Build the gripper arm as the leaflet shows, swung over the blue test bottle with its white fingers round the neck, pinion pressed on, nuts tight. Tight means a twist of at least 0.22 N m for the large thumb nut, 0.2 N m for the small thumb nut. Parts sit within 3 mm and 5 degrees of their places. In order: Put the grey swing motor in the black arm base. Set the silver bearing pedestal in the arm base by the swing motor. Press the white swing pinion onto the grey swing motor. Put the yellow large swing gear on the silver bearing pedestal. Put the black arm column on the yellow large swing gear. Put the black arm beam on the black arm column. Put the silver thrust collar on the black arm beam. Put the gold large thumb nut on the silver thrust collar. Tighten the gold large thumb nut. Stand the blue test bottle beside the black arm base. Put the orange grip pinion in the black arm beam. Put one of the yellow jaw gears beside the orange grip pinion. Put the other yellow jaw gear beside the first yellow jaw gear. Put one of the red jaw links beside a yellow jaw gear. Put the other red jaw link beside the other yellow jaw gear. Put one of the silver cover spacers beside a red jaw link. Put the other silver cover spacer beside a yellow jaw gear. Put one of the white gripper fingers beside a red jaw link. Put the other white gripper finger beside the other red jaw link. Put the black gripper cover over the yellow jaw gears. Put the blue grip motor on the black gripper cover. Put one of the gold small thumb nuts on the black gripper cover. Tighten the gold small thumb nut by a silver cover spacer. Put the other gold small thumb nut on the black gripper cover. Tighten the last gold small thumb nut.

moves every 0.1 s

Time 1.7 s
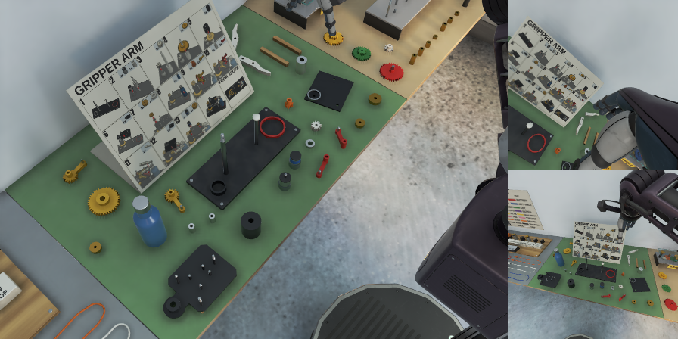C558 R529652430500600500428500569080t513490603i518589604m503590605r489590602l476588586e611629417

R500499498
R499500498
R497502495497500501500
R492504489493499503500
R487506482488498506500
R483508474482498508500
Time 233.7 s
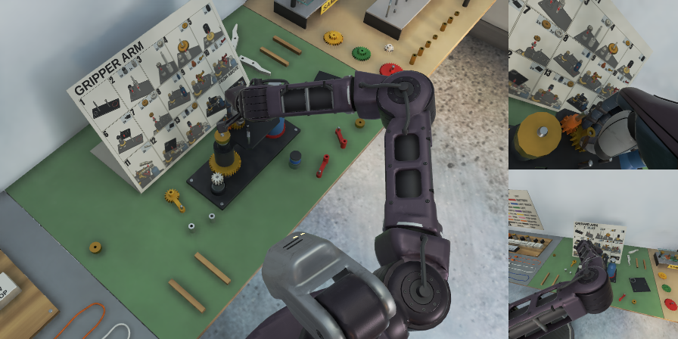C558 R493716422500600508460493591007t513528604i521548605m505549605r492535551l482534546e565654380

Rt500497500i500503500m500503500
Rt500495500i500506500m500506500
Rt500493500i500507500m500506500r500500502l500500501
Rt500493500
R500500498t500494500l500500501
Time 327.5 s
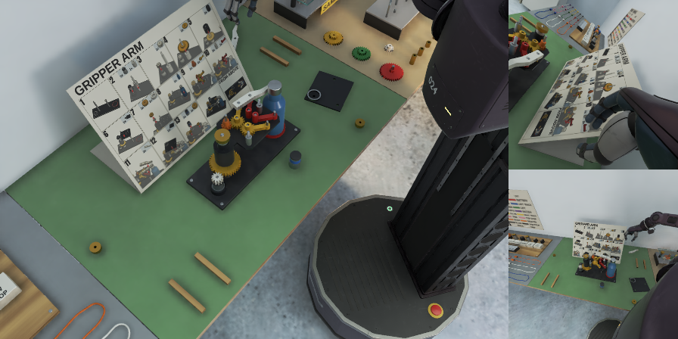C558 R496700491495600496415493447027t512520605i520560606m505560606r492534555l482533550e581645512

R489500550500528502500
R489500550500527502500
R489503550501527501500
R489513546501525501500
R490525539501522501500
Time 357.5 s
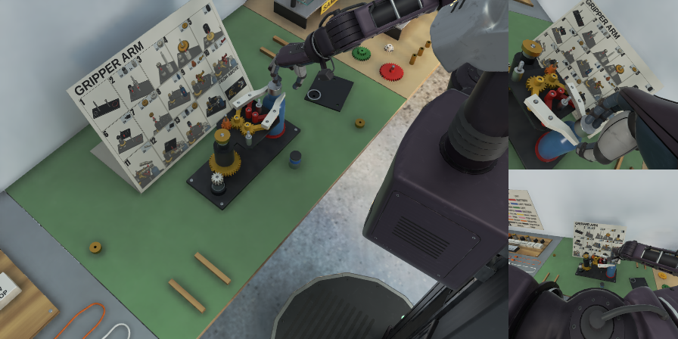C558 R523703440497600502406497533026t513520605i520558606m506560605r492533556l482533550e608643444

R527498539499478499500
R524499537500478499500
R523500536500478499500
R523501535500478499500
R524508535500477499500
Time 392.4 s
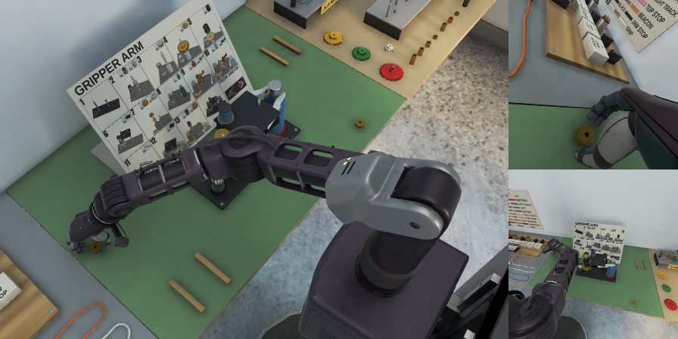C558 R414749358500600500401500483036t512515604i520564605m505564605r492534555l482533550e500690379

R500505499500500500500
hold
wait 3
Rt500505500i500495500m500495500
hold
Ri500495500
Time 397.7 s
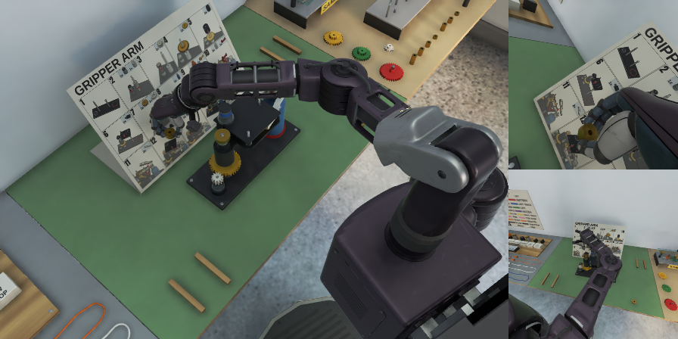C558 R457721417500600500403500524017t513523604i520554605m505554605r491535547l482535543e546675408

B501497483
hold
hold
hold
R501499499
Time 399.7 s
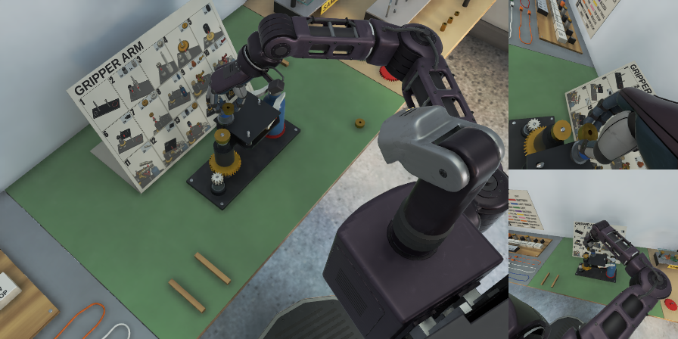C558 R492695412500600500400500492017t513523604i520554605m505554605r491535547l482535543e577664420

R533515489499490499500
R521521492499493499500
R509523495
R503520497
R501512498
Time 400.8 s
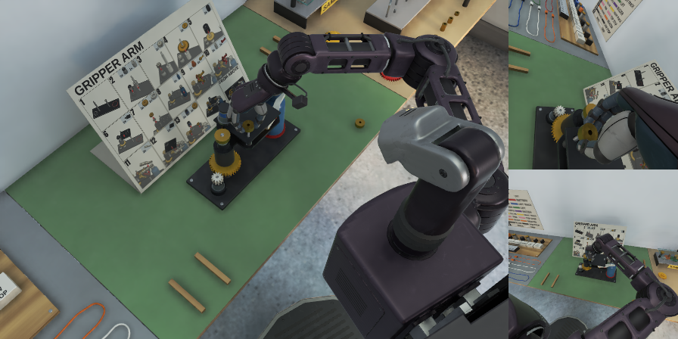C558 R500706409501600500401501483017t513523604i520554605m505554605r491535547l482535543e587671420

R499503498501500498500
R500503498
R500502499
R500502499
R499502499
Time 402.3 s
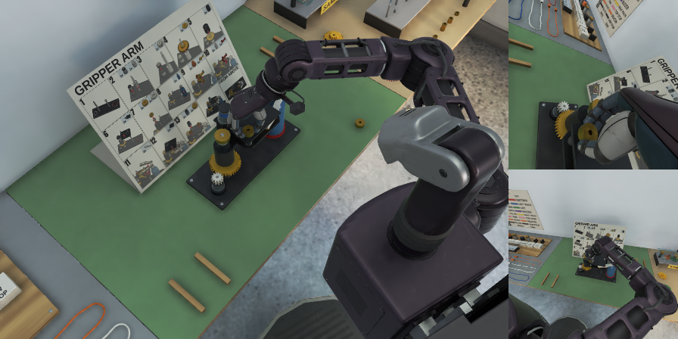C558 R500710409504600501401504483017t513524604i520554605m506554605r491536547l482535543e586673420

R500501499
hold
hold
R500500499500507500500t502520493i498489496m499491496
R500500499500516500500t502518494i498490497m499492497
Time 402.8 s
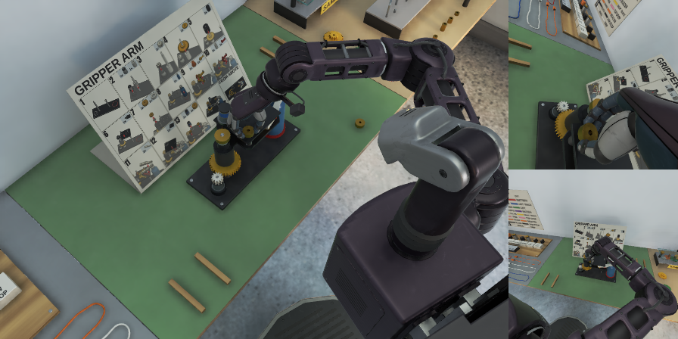C558 R500710409503600501401503487017t512524604i520554605m506554605r491536547l482535543e587673420

R500500499501526499500t502516495
R500500499501535499500t502515495i498491497m500493497
R499500499500544499500e487484500
R499500499500552499500t502514496m500494498
R500500498500555500500i499492498
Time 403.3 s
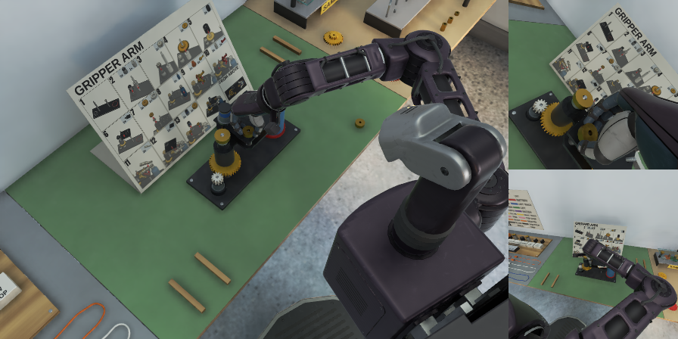C558 R500710409505600499415504553018t512523604i520554605m506554605r491536547l482535543e582668420

R500500498500556500500t502514496e459432488
R500500498500555499500e449417475
R500499499500555499500t504513497e447431465
R500499499500549499500e454454465
R500499499500540500500e464471470
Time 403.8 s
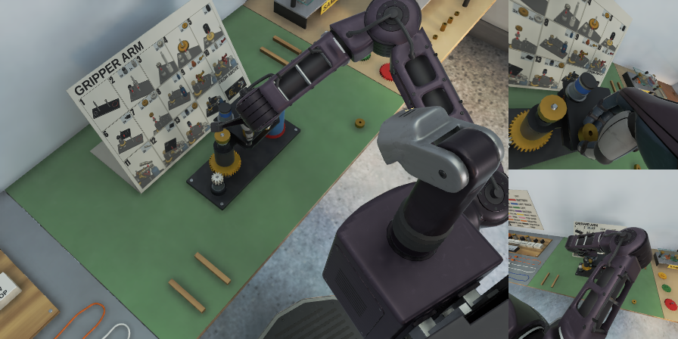C558 R500710409501600496497504600018t512523604i520554605m505554605r491536547l482535543e558637408

R500499498500523500500t503514496
hold
hold
R500500499500500500500
hold
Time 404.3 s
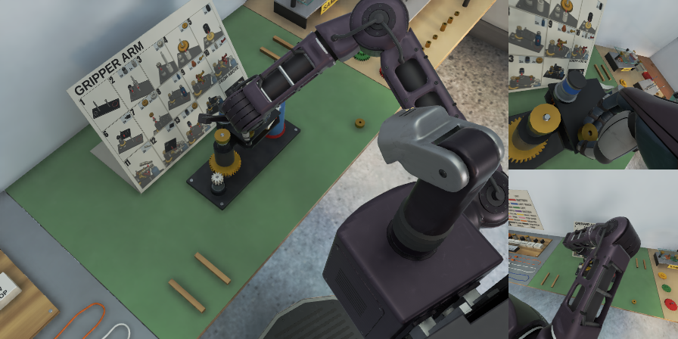C558 R500710409500600496518504598018t513523604i520554605m505554605r491536547l482535543e553633404

R499500498500498500500t501507498i499496499m500497499e499496497
R499500498500495500500t500501500i500500501m500500501e500493496
R499500498500488500500t500498500i500502500m500502500e503489496
R499500499500479499500t500496500i500504500m500504500
R500500499500468500500i500503499
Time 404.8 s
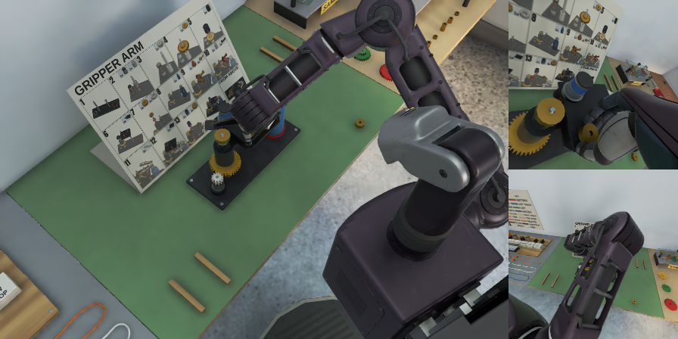C558 R499710409502600497494504600024t513520605i520557606m505558606r491536547l482535543e555630403

R500500499499459500500t500498500e533505518
R501499499500453500500i500502500r500499502l500499501
R500499499500451501500r500498503l500499504
R500499499500450501500t500501500r500498506
R500500499500451500500e531504510
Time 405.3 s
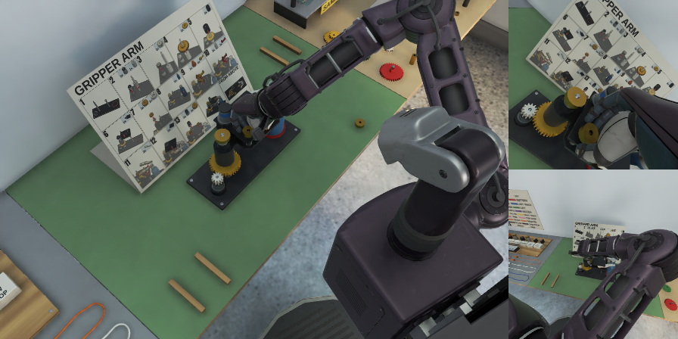C558 R500710409504600499419504559027t513519605i520559606m505559606r491534552l482534546e573633411

R500500499500454500500r500500503l500499504
R499499499499460500500r500500502
R499499500500463501500r500500502l501499502
R498498500500464501500l501500501e516531514
R499499500500463501500
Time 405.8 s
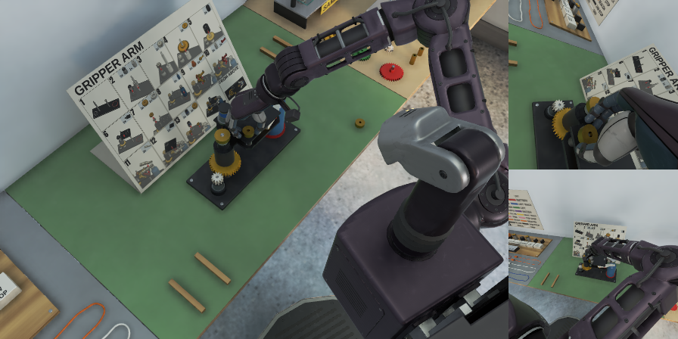C558 R499710409504600502400504491027t513519605i520559606m505559606r491534555l482532550e582639415

R501501500500461500500
R500500499500457500500
R499500498500454500500
R499500498500457501500
R500500498500465501500e479514499
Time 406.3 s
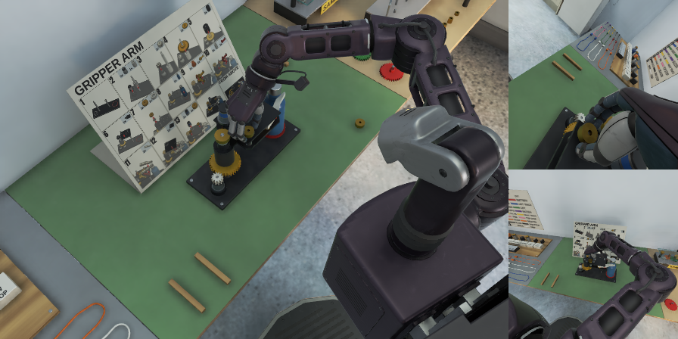C558 R500710409501600503434503425027t513519605i520559606m505559606r491534555l482533550e578659419

R500500498500481500500
hold
R500500499
R500499500501500500500
hold
R499499499500500500500
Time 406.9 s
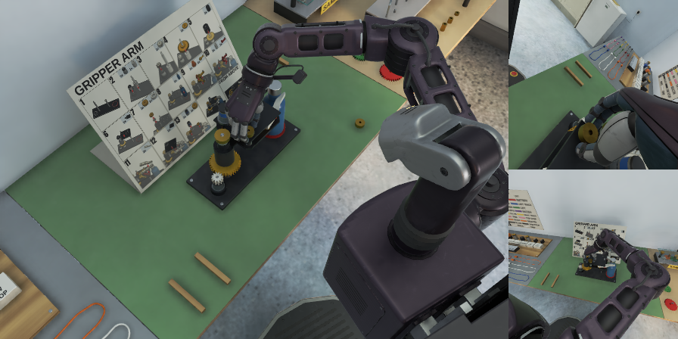C558 R500710409501600503443503418027t513519605i520559606m505559606r491534555l482533550e575660419

R500500499498500501500
R500500499497500501500
hold
R500500498499500500500
hold
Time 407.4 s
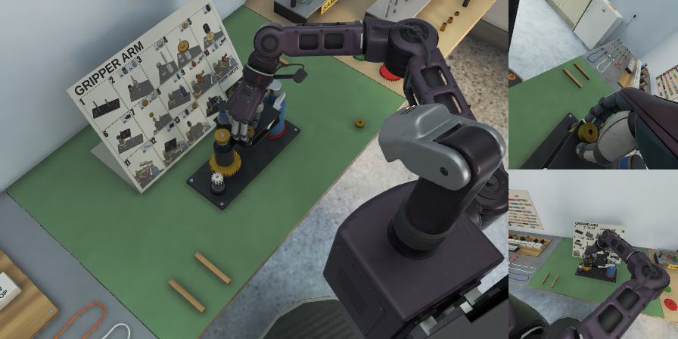C558 R500710409500600500443500418027t513519605i520559606m505559606r491534555l482533550e576661419

R500499499
R499499499500501500500t500505500i500494500m500494500
R499500499500503500500
R500500499500507500500t500505500i500494500m500494500
R500500499501513500500t500501500i499498500m500498499
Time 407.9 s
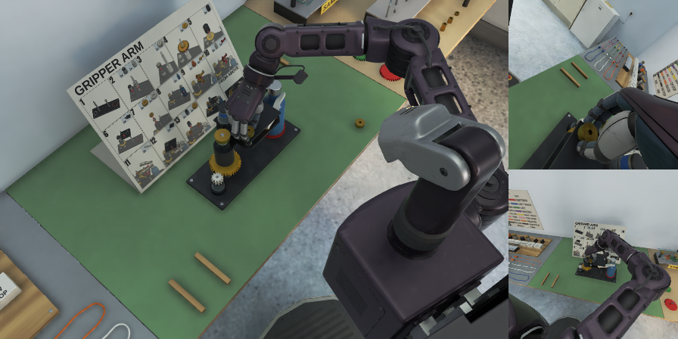C558 R500710409500600500439500421020t513522605i521555606m506555606r491534555l482533550e577661419

R500500499501521500500t501507498i499496499m500496498
R500500499500532500500t502512497i499494498m499493497r500500497l500500498e520482500
R500499499500540500500t502514496i499493498m499492497
R500499499500539500500l501500498
R499499499500537500500r500500498l501501498e502456490
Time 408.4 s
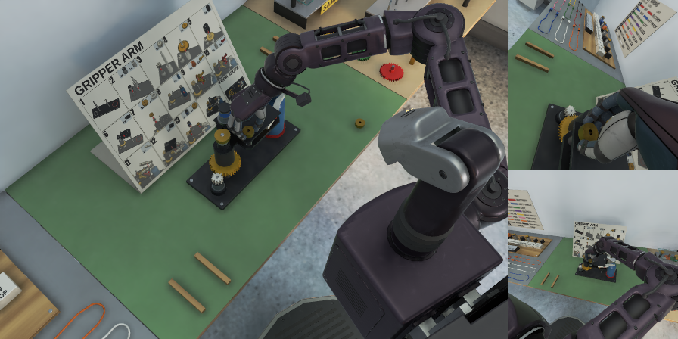C558 R500710409500600500406500467018t512524604i521555606m505555606r492534553l482533548e585651419

R499499499500536500500r500500498
R500499498500534500500r500500498l500500498e489460485
R500499498500532500500e496489495
R500500499500532500500r500500498l500500498e499510504
R500499499500540500500
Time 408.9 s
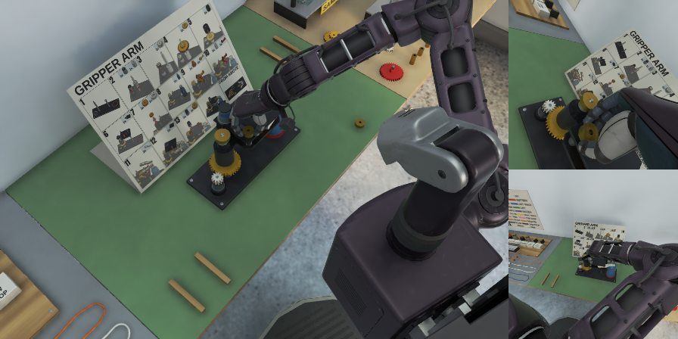C558 R500710409500600500404500527018t512524604i521555606m505555606r492534550l482533545e582638415

R499499499500548500500
R499499499500552500500i498492497r500501498l500501499
R499499499501552500500e459491487
R499499499501553499500e450479476
R499499499500552499500e449472467
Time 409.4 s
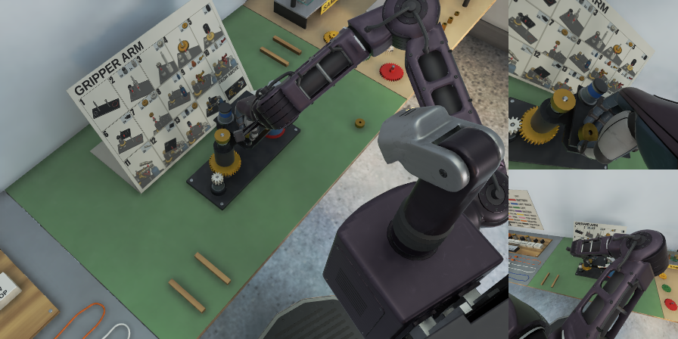C558 R500710409500600500463500593018t512523604i520554605m505554605r492535548l482534543e565635410

R500499499500547499500e456477467
R500499499501539499500e464483469
R500499499501524499500
Re492496492
hold
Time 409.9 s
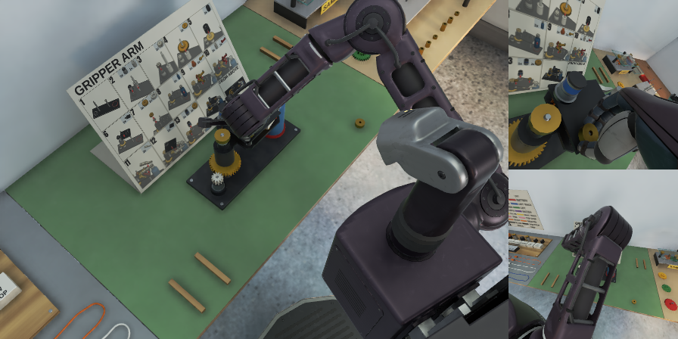C558 R500710409500600500518500598018t512523604i520554605m505554605r492535548l482534543e550628398

R500499499500500500500
Rt502511497i499495499m500496498r500501499l500501499
R500499499500497500500t501504499i500498499m500498499l500501500
R500499499500493500500t500499500i500501500m500501500r500499500l500500501
R500499499500484500500t500497500i500503500m500503500r500499501l500499501
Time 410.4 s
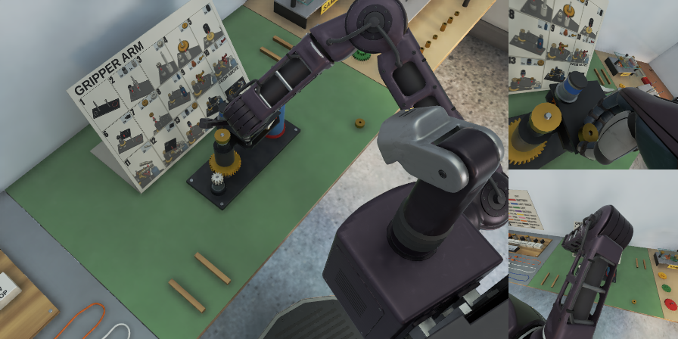C558 R500710409500600500513500599020t512522604i520555605m505555605r492535547l482535543e550627398

R500499499500475500500t500497500i500503500m500503500
R500499499500464500500e530505520
R500500499500456500500m500503500e541516530
R501500499500452500500i500501500r500500503l501499502
R501500499500451501500r500499503l501498503
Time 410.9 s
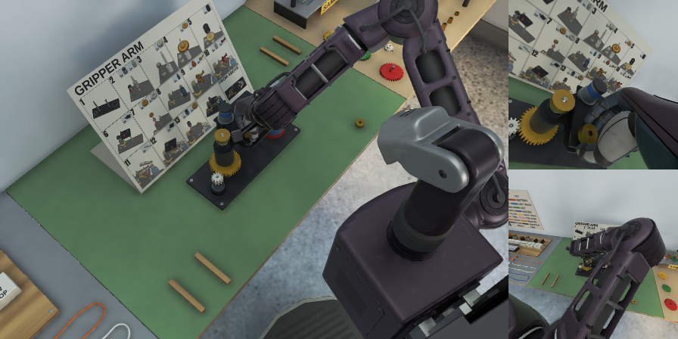C558 R500710409501600500448500585026t512519604i520558605m505559605r492534549l482534544e567631408

R500500499499451500500i500501500m501500500r500499506l501499504
R500500499499452500500l500500503e534510512
R500499499500458501500t501501500r500501503l500500502
R500500499500465501500r500500501
R498499499500469500500r500500501l500500501e506501501
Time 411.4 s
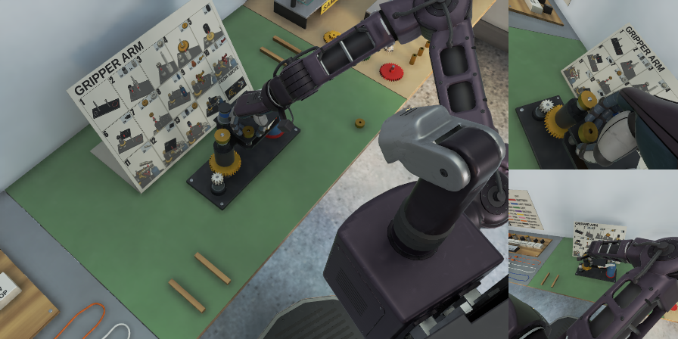C558 R500710409501600500402501521027t513519604i520559605m506559605r492534554l482532549e580633413

R497499499500470501500l500500501e512525511
R499500499500469501500e518548519
R501500500500467500500e512554517
R501500500500463500500
R500500499500456500500
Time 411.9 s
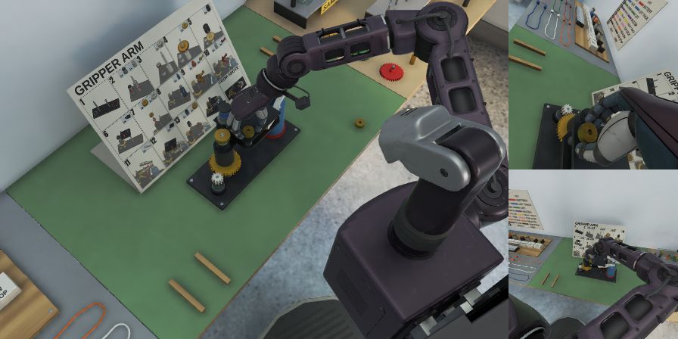C558 R500710409500600500407500462026t513520604i520559605m506559605r492534555l482532550e585653419

R499500498500455500500
R499500498500461500500e474514498
R499500499500474500500
R500499499501488500500
R500500499501497500500
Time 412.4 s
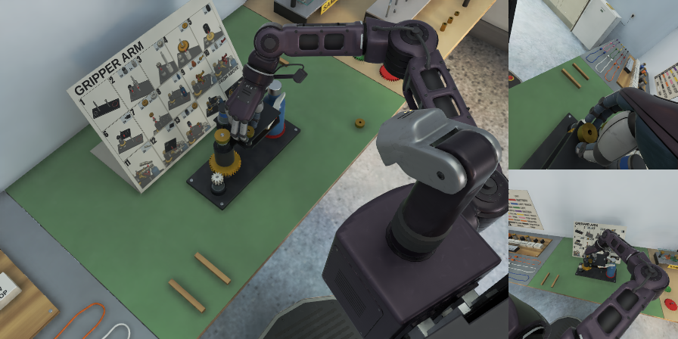C558 R500710409500600500443500418026t513520604i520559605m506559605r492534555l482532550e576662419

hold
R499500499500500500500
hold
R500499498500501500500t499505500i500496500m500495500
R500499498500503500500
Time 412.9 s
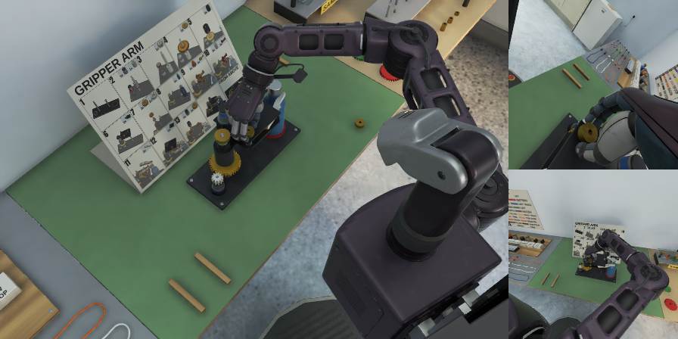C558 R500710409500600500443499418024t513521604i520558605m506558605r492534555l482532550e576662419

R500500499501507500500t500505500i500496500m500494500
R500500499501513500500t500499500i500495500m500500499
R500500499500521500500t501505499i499499500m500497499
R500500499500532500500t501510498i499497499m499495498r500501498l500501499e520483500
R500499500500539500500t502515496i498495498m499492497r500500497l501500498
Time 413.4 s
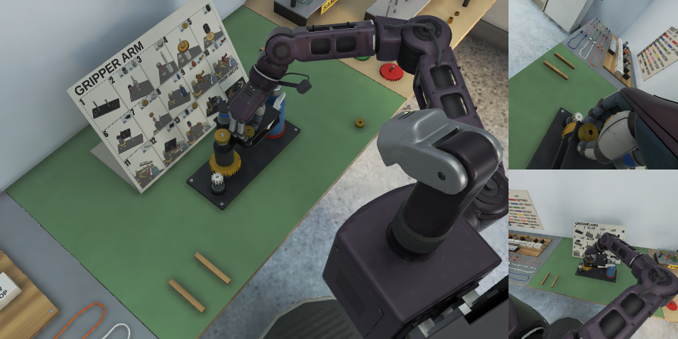C558 R500710409500600500419500441019t512523605i520556605m506556605r492534555l482533549e582658419

R499499499500540500500t501512496m499493497
R498499499500539500500t501512496i499493498r500500498l501500498e502456490
R499499499500536500500r500500498l501500498
R500499499500534500500m500494498r500500498e494470490
R500499498500533500500r500500498l500500498e499498499
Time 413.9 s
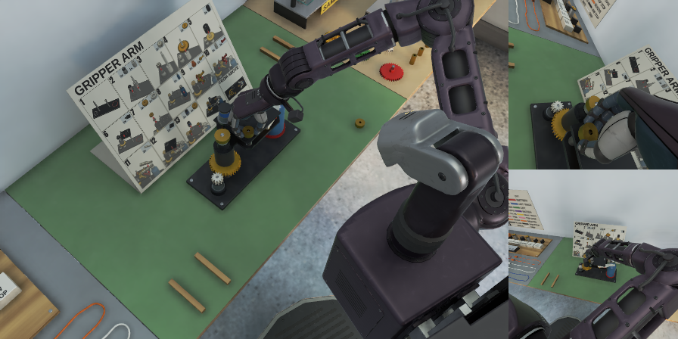C558 R500710409501600500400501505018t512524604i520555605m505555605r492534551l483533546e583639415

R500499499500535500500
R499499500500542500500r499500498l500500498
R499499499500549500500
R499499499500552500500e465496493
R499499499500553500500r500501499l500501499e456483483
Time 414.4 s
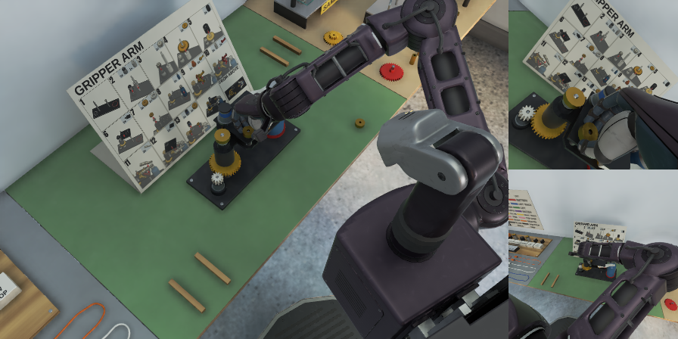C558 R500710409500600499433501575018t513524604i521555605m505555605r491533549l482533544e574640414

R499499499501553500500e451477475
R499499499501550499500e451474467
R500499499500544499500e457476466
R500499499500536500500r500501499l500501499e467484471
R500499499500520500500
